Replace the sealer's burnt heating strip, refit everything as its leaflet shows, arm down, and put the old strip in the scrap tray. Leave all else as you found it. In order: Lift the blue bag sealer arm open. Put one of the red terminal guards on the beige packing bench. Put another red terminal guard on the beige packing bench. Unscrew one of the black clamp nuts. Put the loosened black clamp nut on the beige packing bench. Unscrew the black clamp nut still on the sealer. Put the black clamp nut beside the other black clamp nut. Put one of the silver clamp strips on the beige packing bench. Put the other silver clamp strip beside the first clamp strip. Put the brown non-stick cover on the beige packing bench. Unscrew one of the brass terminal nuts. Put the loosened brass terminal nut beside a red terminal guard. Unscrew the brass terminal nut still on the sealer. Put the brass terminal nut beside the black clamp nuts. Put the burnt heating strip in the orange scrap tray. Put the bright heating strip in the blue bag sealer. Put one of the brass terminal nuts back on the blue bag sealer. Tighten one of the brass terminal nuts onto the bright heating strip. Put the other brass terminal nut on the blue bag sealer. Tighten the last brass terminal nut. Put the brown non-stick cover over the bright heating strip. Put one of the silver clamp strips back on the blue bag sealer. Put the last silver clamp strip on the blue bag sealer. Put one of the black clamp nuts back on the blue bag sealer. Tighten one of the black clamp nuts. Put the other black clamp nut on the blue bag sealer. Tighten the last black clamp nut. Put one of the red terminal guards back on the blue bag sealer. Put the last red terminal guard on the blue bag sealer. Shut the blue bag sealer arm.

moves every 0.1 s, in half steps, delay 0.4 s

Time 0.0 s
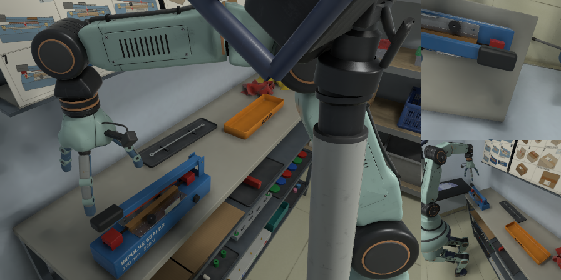C535 R449602364499600500420499440142t500418647i571541647m429541647e536539362

hold
B498500505
B494500519
B489501536
B484501551
B480501560
B478501565
B480501562
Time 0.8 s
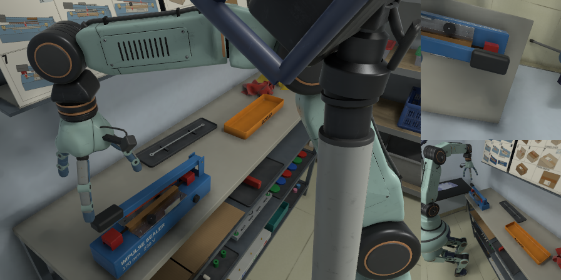C535 R449602359499600500422499437142t500418647i571541647m429541647e536539360

B483500554
B487500541
B492500525
hold
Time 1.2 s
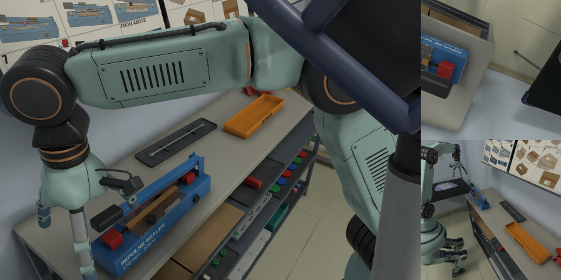C535 R456602329499600500435500424142t500418647i571541647m429541647e540539347

hold
hold
hold
hold
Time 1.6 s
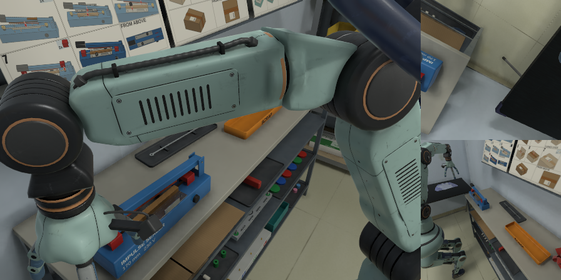C535 R463602312499600500443500418142t500418647i571541647m429541647e545539338

R501500512497512506500t500509500i492495500m508495500
R503502525497528512500t500512500i490494500m510494500
R506500535494538517500t500511500i490495500m510495500
R506500541494546521500t500508499i491495499m509495499
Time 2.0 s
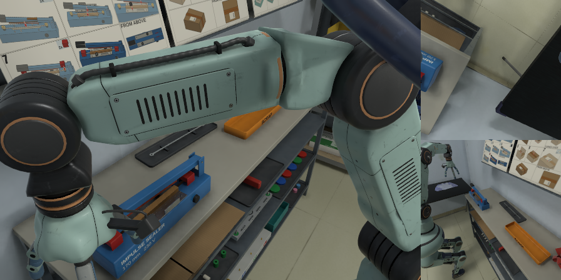C535 R462602313499600500443499418142t500418647i571541647m429541647e545539338

R505502545494550521500t500506500i491495500m509495500
R505502545494550521500t500505500i491494500m509494500
R505502545493550523500t500506500i490494500m510494500
R507500545493550523500t500507500i490494500m510494500
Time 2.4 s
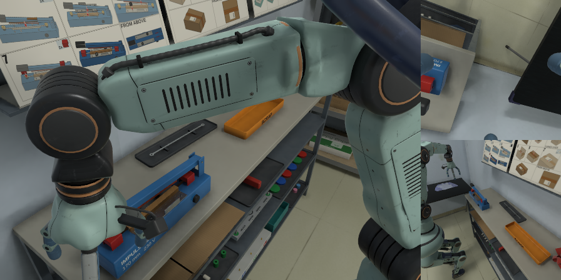C535 R463603319489599498427490433124t500430647i560535647m440535647e551536341

R507500545493552523500t500508500i490495500m510495500
R505502543494552521500t500508500i490494500m510494500
R505504543494550521500t500508500i495498500m505498500
R505504545493550523500t500508500i496497500m504497500
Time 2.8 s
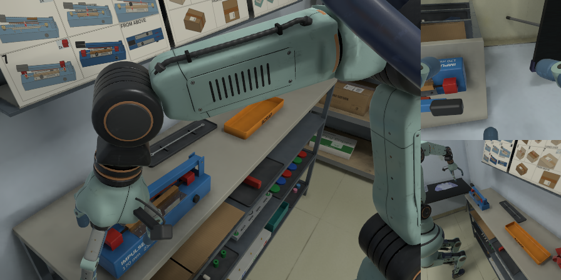C535 R463603328472596500410473466101t500437647i549528647m451528647e563532346

R505502543493550523500t500509500i496498500m504498500
R505502543494552521500t500506500i499499500m501499500
R504502541494550521500t500508499i488493498m512493498
R504502539494546521500t500504500i499499500m501499500
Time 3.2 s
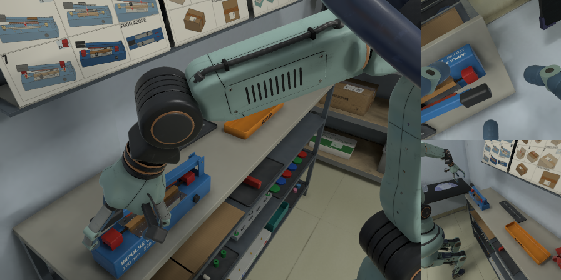C535 R464603338458590509410457503081t500447647i540523647m460523647e573530348

R503500532496538518500t500510498i487493497m513493497
R501500524497528512500t500501500i504502500m496502500
R501502510499516506500
Ri507504501m493504501
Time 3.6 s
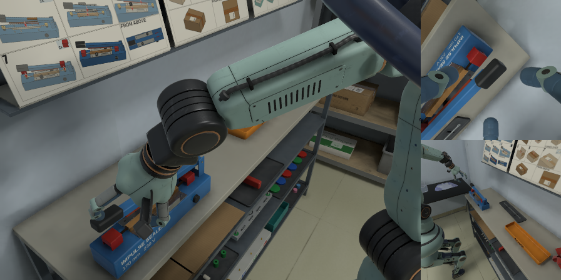C535 R465604348449583521426444537065t500456646i534519646m466519646e579529349

R500500500
hold
R498502502
R489512507
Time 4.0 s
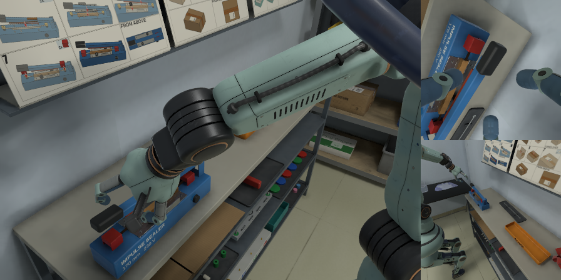C535 R465604352447580529438440551064t500459646i534519646m466519646e580529350

R478522514
R466532518
R460538520
R466532518
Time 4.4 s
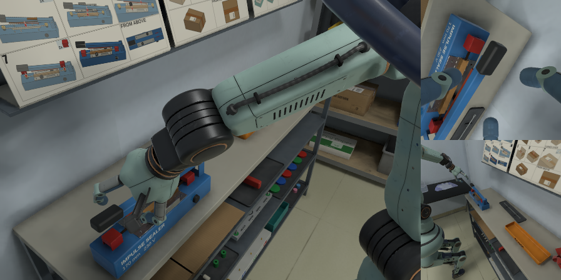C535 R465604352447579529438440550067t500458646i536521646m464521646e579529350

R476524514
R489512507
R496502502
hold
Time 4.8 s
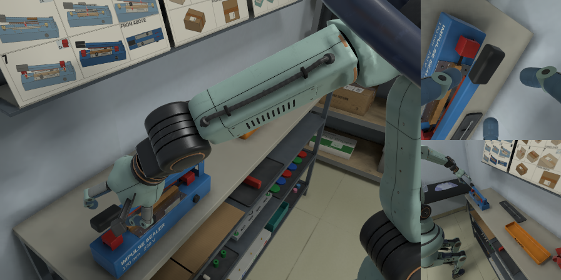C535 R457611356447580529438440550067t500458646i536521646m464521646e572530349

R500500500
R500504502
R491514505
R483526510
R476538514
